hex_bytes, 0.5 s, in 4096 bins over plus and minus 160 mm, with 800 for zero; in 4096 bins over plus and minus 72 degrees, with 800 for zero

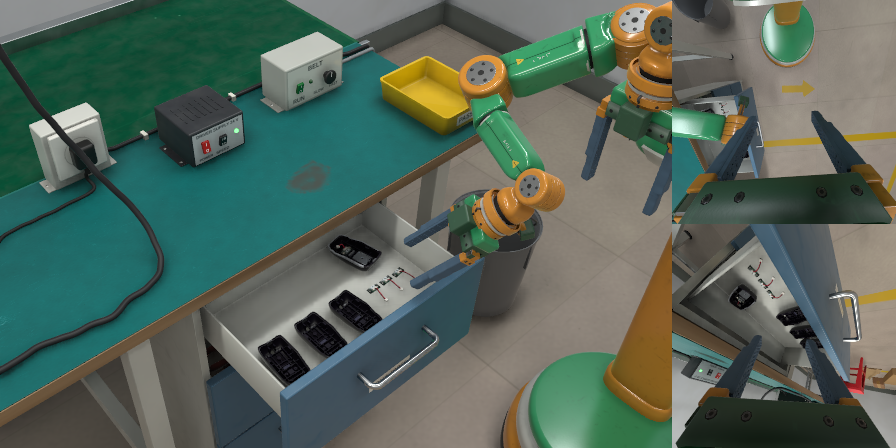R 140 823 805, -66 74 12, 8 23 -97, 65. L 376 609 733, 0 100 0, 66 0 -75, 80. Camera 961, 1 68 73, 100 -2 0

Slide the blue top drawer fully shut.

7B9A7D7826D675C4FC30C800800800800800800000
